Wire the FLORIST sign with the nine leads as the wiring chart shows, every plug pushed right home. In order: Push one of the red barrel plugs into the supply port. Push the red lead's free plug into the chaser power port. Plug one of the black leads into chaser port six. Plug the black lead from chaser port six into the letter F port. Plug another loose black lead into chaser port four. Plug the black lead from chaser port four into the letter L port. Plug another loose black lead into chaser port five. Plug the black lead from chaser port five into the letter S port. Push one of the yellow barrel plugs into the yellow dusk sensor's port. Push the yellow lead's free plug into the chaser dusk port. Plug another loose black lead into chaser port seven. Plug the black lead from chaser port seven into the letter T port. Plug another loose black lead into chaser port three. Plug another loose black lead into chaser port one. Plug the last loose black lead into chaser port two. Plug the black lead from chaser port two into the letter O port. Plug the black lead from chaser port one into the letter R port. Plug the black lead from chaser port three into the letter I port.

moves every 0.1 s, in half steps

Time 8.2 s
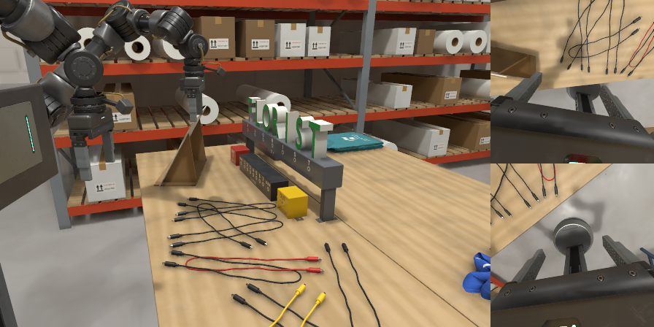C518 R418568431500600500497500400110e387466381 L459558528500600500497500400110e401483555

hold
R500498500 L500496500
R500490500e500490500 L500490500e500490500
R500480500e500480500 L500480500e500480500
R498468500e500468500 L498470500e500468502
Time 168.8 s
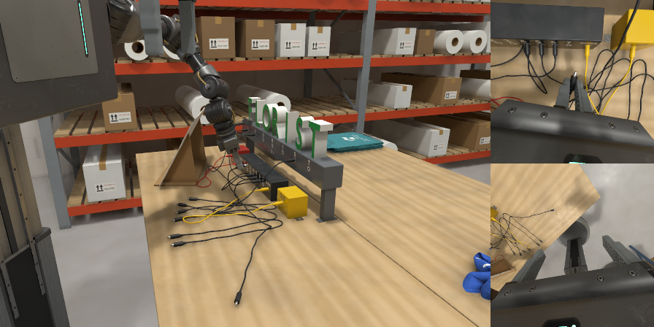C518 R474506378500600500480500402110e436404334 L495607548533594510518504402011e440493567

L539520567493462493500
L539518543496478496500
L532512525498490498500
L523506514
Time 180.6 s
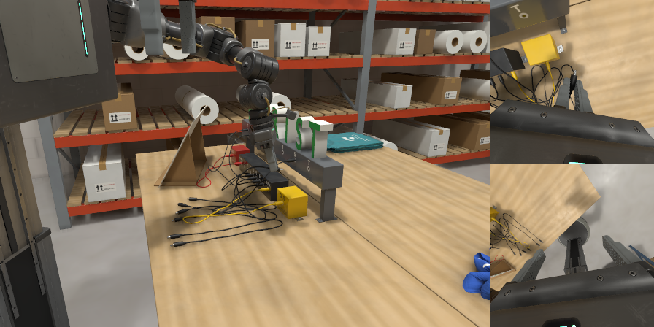C518 R474506378500600500480500402110e436404334 L521588495527596500490503401011e478502545

L549450610499434486500
L552460599497444486500
L551472583499456488500e483482517
L551486562499468492500e496486506
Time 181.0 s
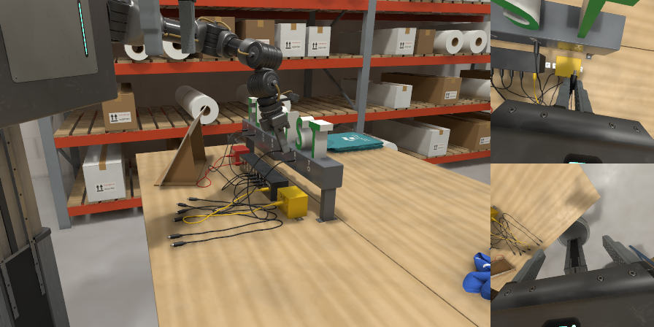C518 R474506378500600500480500402110e436404334 L530581512532594509524501403011e472498551

L547498542500482494500
L534506521500492498500
L523506510
L512502503
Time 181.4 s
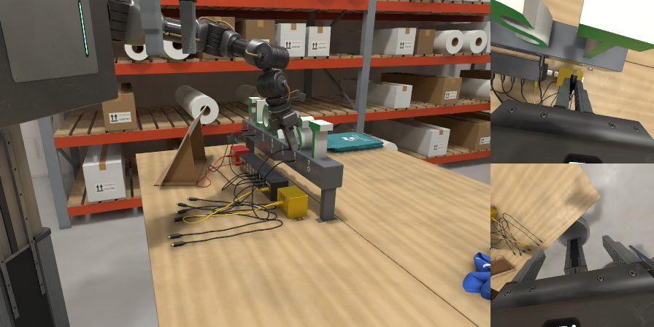C518 R475506378500600500480500402110e436404334 L537582518533594512532500405011e473497550

hold
hold
hold
hold
L500508496
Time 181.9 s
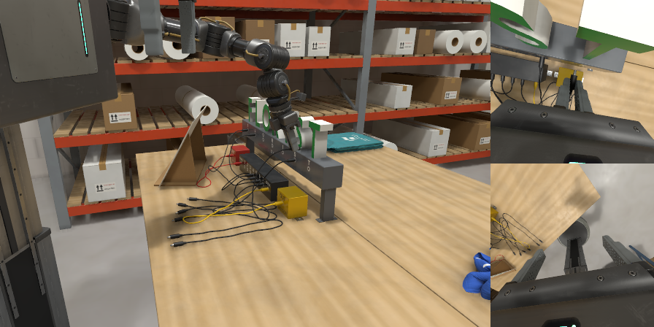C518 R474506378500600500480500402110e436404334 L538582518534593512532500405011e473497550

L502516494
L505530488
L507540485500500498500
L511550483
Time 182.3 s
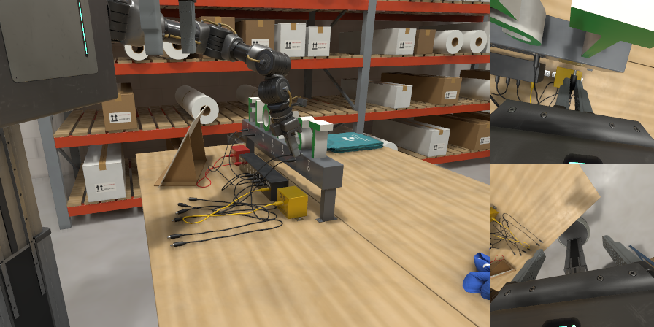C518 R474506378500600500480500402110e436404334 L538586516533594512532500405011e475500548

L511552483
L513546489
L513536493
L512524499
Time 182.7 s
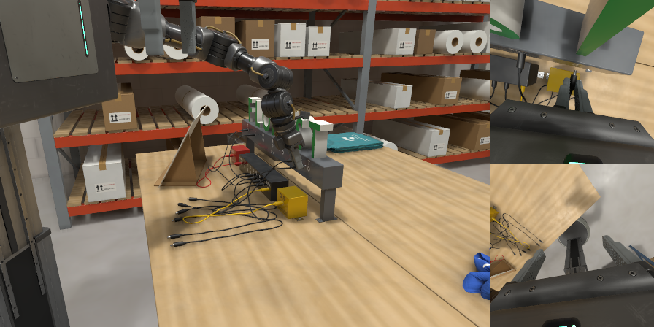C518 R475506378500600500480500402110e436404334 L541596514534593512532500405011e477505545

L514514501
L516506505
L516502505
L518500505
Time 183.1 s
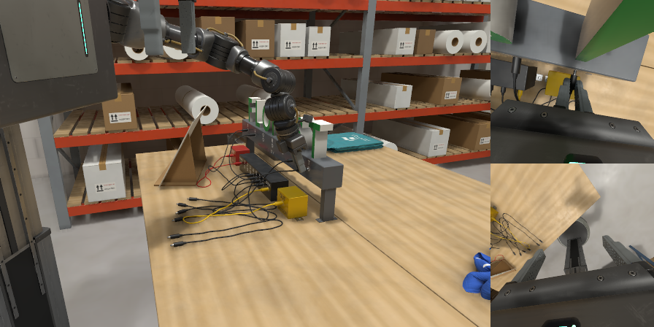C518 R474506378500600500480500402110e436404334 L543598514534593512532500405011e479506543

L522500506
L526500504500500498500
L526500506
L526500506
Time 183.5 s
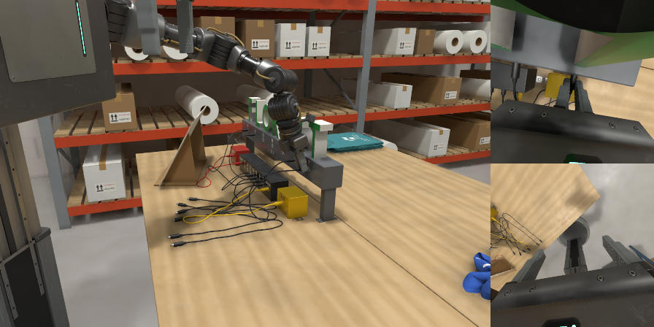C518 R474506378500600500480500402110e436404334 L545598515533594512532500405011e480507542

L522500504
hold
hold
hold
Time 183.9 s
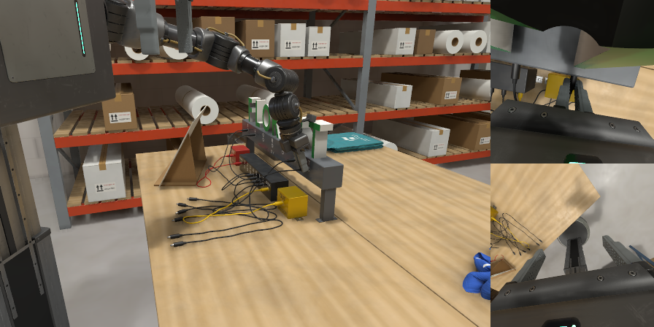C518 R473506378500600500480500402110e436404334 L545598515532594511532501405011e480507541

L514500501
L506500499500500494512
L504500498
hold
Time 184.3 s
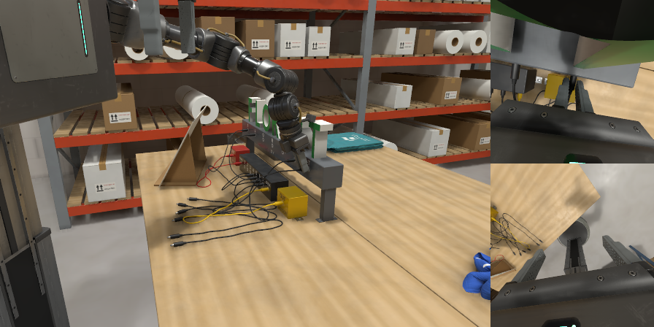C518 R474506378500600500480500402110e436404334 L546598515534593512532500405013e480507542

hold
hold
L496498500500500500500
hold
